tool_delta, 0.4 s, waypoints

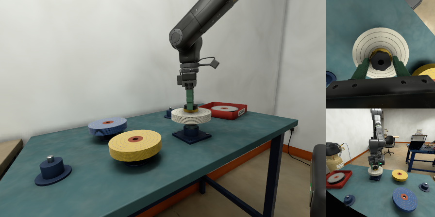R 98 116 557, 0 100 -1, -23 -1 -97, 58. Camera 243, -1 22 98, 100 5 0

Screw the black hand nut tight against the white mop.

R500501500501500400500
